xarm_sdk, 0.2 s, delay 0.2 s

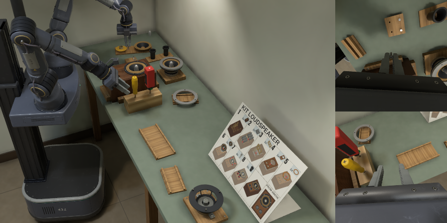R 442 -229 1020, 68 2 -73, 3 -100 0, 36. L 450 278 972, 0 0 -100, 100 -4 0, 8. Base. Camera 502 -1731 2109, 7 77 -63, 100 -9 0
right.set_servo_cartesian([441.9, -229.1, 1019.7, -179.8, -43.2, 1.4])
right.set_gripper_position(281)
left.set_servo_cartesian([449.6, 277.8, 971.8, 179.8, 0.0, 87.8])
left.set_gripper_position(59)
base.move(0.0, 0.0, 0.0)

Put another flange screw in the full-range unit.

right.set_servo_cartesian([441.7, -229.3, 1019.7, -179.7, -43.2, 1.4])
left.set_servo_cartesian([461.4, 182.1, 990.1, 180.0, 0.3, 85.1])
left.set_gripper_position(0)
base.move(-0.1, 0.0, 0.0)
